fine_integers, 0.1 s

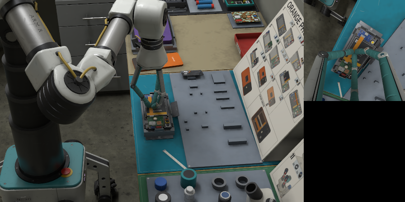R 394 -176 36, 0 0 -100, 100 5 0, 2, tips 0 -8 200, 6 4 201, -5 3 201. Base. Camera 343 -1325 958, 3 78 -62, 100 -5 0
39415,-17596,3604,-21659,-22709,-50,167,0,-794,20014,625,384,20071,-543,346,20061,0,0,0

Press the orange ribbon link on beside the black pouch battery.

39443,-17614,3490,-21661,-22710,-31,0,0,-94,19714,-475,-216,19571,457,-254,19561,-1,3,1
